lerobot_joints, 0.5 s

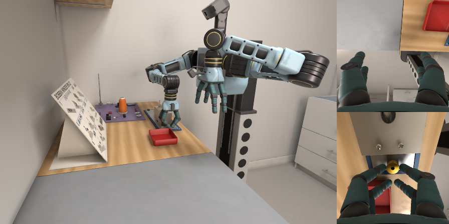R joints 73 10 -92 106 -108 90 99, 330 53 35, 1 0 -100, -100 5 -1, 26, tips 19 -21 131, 19 21 131, -19 10 128, -19 -9 127. L joints 97 103 -75 138 -75 106 -54, 285 361 219, 0 0 -100, 0 -100 0, 112, tips 19 66 131, 19 -66 131, -19 -66 131, -19 66 131. Torso joints 679. Base. Camera 658 1001 406, -30 -91 -29, -95 31 2
{"right_j1.pos": 72.5, "right_j2.pos": 9.7, "right_j3.pos": -91.7, "right_j4.pos": 105.5, "right_j5.pos": -108.4, "right_j6.pos": 90.0, "right_j7.pos": 98.8, "right_grip.pos": 23, "right_thumb_x.pos": 18.7, "right_thumb_y.pos": -21.1, "right_thumb_z.pos": 130.7, "right_index_x.pos": 18.6, "right_index_y.pos": 21.1, "right_index_z.pos": 131.1, "right_middle_x.pos": -18.6, "right_middle_y.pos": 10.3, "right_middle_z.pos": 127.9, "right_ring_x.pos": -18.6, "right_ring_y.pos": -9.5, "right_ring_z.pos": 127.4, "left_j1.pos": 96.9, "left_j2.pos": 103.3, "left_j3.pos": -74.8, "left_j4.pos": 137.6, "left_j5.pos": -74.5, "left_j6.pos": 105.8, "left_j7.pos": -53.7, "left_grip.pos": 100, "left_thumb_x.pos": 18.6, "left_thumb_y.pos": 66.1, "left_thumb_z.pos": 131.0, "left_index_x.pos": 18.6, "left_index_y.pos": -66.1, "left_index_z.pos": 131.0, "left_middle_x.pos": -18.6, "left_middle_y.pos": -66.1, "left_middle_z.pos": 131.0, "left_ring_x.pos": -18.6, "left_ring_y.pos": 66.1, "left_ring_z.pos": 131.0, "t1.pos": 679.0, "forward.pos": 0.0, "left.pos": 0.0, "turn_left.pos": 0.0}

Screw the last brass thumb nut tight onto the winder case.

{"right_j1.pos": 72.7, "right_j2.pos": 9.6, "right_j3.pos": -91.9, "right_j4.pos": 105.3, "right_j5.pos": -108.2, "right_j6.pos": 89.9, "right_j7.pos": 96.5, "right_grip.pos": 5, "right_thumb_x.pos": 18.7, "right_thumb_y.pos": -13.6, "right_thumb_z.pos": 128.4, "right_index_x.pos": 18.6, "right_index_y.pos": 8.5, "right_index_z.pos": 126.8, "right_middle_x.pos": -18.6, "right_middle_y.pos": 5.6, "right_middle_z.pos": 126.4, "right_ring_x.pos": -18.6, "right_ring_y.pos": -6.2, "right_ring_z.pos": 126.9, "left_j1.pos": 96.9, "left_j2.pos": 103.2, "left_j3.pos": -74.8, "left_j4.pos": 137.6, "left_j5.pos": -74.5, "left_j6.pos": 105.8, "left_j7.pos": -53.6, "left_grip.pos": 100, "left_thumb_x.pos": 18.6, "left_thumb_y.pos": 66.1, "left_thumb_z.pos": 131.0, "left_index_x.pos": 18.6, "left_index_y.pos": -66.1, "left_index_z.pos": 131.0, "left_middle_x.pos": -18.6, "left_middle_y.pos": -66.1, "left_middle_z.pos": 131.0, "left_ring_x.pos": -18.6, "left_ring_y.pos": 66.2, "left_ring_z.pos": 131.0, "t1.pos": 679.0, "forward.pos": 0.0, "left.pos": 0.0, "turn_left.pos": 0.0}
